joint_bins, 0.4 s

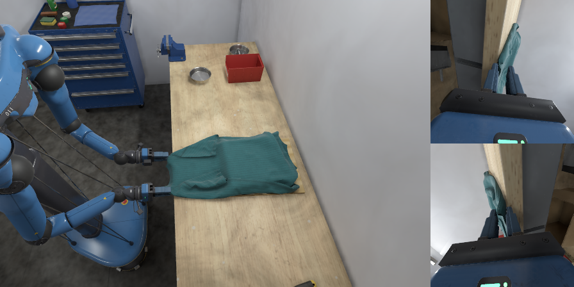R joints -30 -23 106 -81 -28 -5, 476 -111 898, 98 2 -18, -18 -1 -98, 21. L joints -37 -21 105 -81 -38 -3, 470 92 899, 98 3 -18, 18 0 98, 21. Torso joints 697. Base. Camera 601 -629 1991, 11 57 -81, 99 -14 3

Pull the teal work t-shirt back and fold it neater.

114 115 135 116 115 145 76 110 117 135 123 111 137 70 128 128 128 128
